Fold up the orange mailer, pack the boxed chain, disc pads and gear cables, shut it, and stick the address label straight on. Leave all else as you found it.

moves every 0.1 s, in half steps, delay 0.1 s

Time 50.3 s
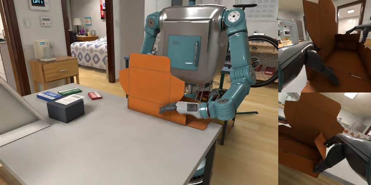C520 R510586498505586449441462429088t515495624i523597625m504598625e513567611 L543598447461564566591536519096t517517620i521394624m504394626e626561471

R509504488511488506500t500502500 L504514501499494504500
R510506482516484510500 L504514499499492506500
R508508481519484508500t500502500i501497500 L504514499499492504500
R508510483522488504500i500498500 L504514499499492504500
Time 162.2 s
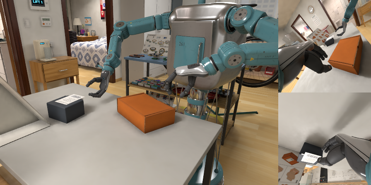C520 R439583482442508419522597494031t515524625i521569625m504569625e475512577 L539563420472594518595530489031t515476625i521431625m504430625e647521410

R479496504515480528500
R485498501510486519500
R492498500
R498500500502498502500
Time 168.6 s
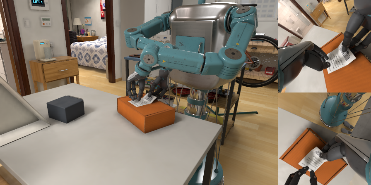C520 R518583462434558453551581529000t515541624i521551625m504552625e495522527 L502580449504600496568494427010t515466624i521441625m504441626e584535421

L500512500
L500522500
L500528500
L500526500
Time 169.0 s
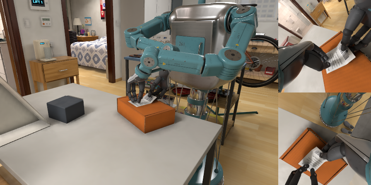C520 R518583462433558453550581529000t515541624i521551625m504552625e495521527 L502584449504600496568495427010t515466624i521441625m504441625e584537422

L502518498
L505512497m500498501
L506498499i501497501m500497501
L512484502m500497501
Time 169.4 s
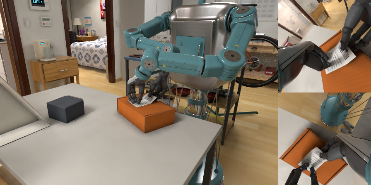C520 R518583462433558453550581529000t515541624i521551625m504552625e495522527 L502584449504600496568495427009t515465624i521441625m504442625e585537422

L526476514m500497501
L534476521m500499500
R500500500 L525498517m500501500
L509518506i499500500
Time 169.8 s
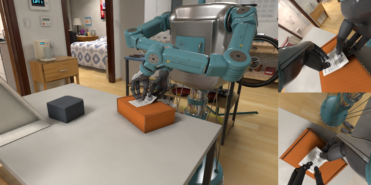C520 R518583461433558453550581529000t515541624i521551626m504552625e495521527 L507580452504600496568494427011t515466624i522440625m504440625e589537420

L502530500
Rt501512496i500492497m500497499 L500528500
Rt500504499i500497499m500499500 L500518500
R498498500t500499500i500501500m500501500
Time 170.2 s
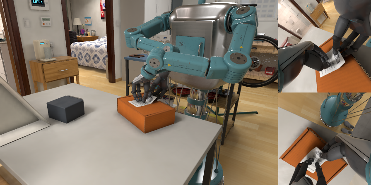C520 R518583461433558453550581529000t515541624i521552626m504553626e495522527 L507584453503600497568495426009t515466624i521442624m504441625e589539421

R498496500t500499500 Li501498501
R498494500t500498500i499502500m500502500 Li501497501m500498501
R496494499t500498500i500502500m500502500
R496494497t500495500i500509500m500505499
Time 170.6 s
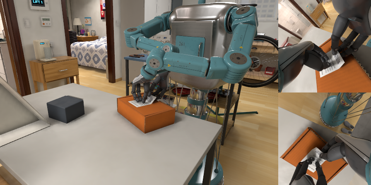C520 R517582461433558453550581529002t515539625i520555626m504556626e495521527 L507584453503600497568496426009t515466624i521442624m504442625e589539421

R496494497t500489500i500512499m500511500 Li500496502
R496494497t500489500i500518499m500515499
Rt500492500i500509499m500512498 Li500495502m500497502
R500500500t500496500i500502500m500510499
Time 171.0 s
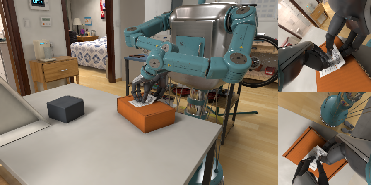C520 R516581460433558453550582529026t515528625i521571625m504566624e495520527 L507584453503600497568496427009t515466624i521442625m504441625e589539421

R504502503502500500500m500509500 Li500494502
Ri500498501 Lm499497502
hold
Rm500508502 Li500494501
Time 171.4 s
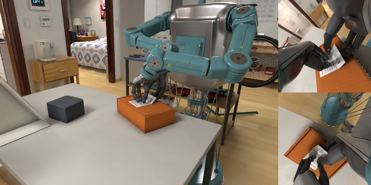C520 R516580460433558454550582529027t515526625i521569626m504568623e495520526 L507584453503600497568496426009t515466624i521442625m504441625e589539421

R504500501 Li501493501
R502492500
R502482500m500507502 Lm500496502
R504476503m500503502
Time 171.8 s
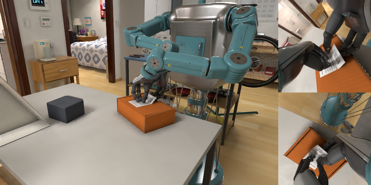C520 R517578461433558454550581530030t515526625i521569626m504575625e495519526 L507584453503600496568496426010t515466624i521441625m504441625e589539421

R512472509m500496500 Li500494502
R534468523m500493499
R541470527
R525484515
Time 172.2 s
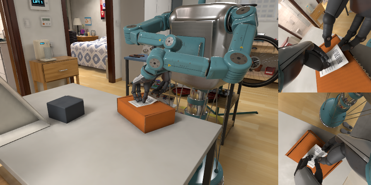C520 R523572465433558453550581530028t515526625i521568626m504569625e495517525 L507584453503600496568495426010t515466624i521440625m504441625e589539421

R507496504
Rm500499500
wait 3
R498502498
Lm501496501
hold
hold
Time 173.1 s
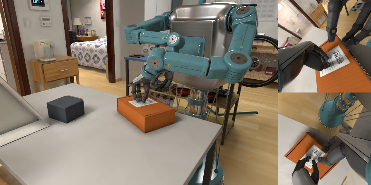C520 R524571465433558454550581530027t515526625i521568626m504568625e495517525 L507584453503600497568496426011t515466624i521440625m505440625e589539421

R483494525t500497500i501502499m500503500 L508500502
R467486552t500498500m500502500 L516486510i500495502
R458482563t500494500i500505500m500506500 L539478529500498500500m499499501
R459482561t500498500i500502500m500502500 L559480541500498500500i500504499m499503499e543500480
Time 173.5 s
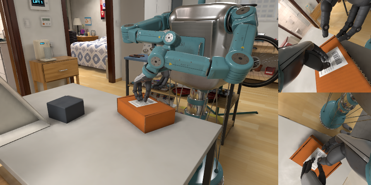C520 R518569474433558453550581529033t515523625i521571625m504571625e488515533 L511581455503600496568495427015t515466624i521435627m505437626e592539419

R460484557t500494500i500506500m500506500 L545500530i500505498
R458486555t500498500i500502500m500501500 L516518512
R454486554t500493500i500506500m500506500 L500528502i500502499m500501500
R454484552t500498500i500501500m500501500 L500526500
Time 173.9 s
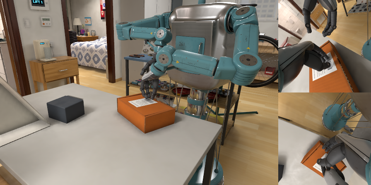C520 R509566486433558453550581530042t515518625i521576625m504575625e480513546 L517584459504600496568495427011t515466624i521440625m504440625e597540418

R457484550t501494500i500506500m500506500 L502516498
R460486547t501494500i500506500m500506500 L502508498
R473492529 L502492498
R490498510 L503472495t500504501i500495501m500495501
